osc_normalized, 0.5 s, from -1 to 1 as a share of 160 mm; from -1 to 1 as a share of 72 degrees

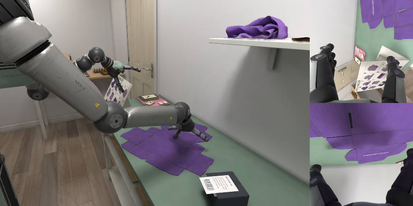R 735 -86 80, 51 33 -80, -41 91 12, 126, tips 0 -102 125, 23 102 129, 0 102 129, -23 102 129. L 557 240 326, 75 8 -66, -66 -1 -75, 126, tips 0 76 145, 23 -74 147, 0 -74 147, -23 -74 147. Base. Camera 133 -746 591, 48 80 -36, 85 -52 -1

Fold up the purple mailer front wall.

[0.000, 0.000, 0.000, 0.000, 0.000, 0.000, -1.00, 0.000, 0.000, 0.000, 0.000, 0.000, 0.000, 0.000, 0.000, 0.000, 0.000, 0.000, 0.000, -0.004, -0.043, -0.004, -0.036, 0.008, 0.018, -1.00, 0.000, 0.000, 0.000, 0.000, 0.000, 0.000, 0.000, 0.000, 0.000, 0.000, 0.000, 0.000, 0.000, 0.000, 0.000]
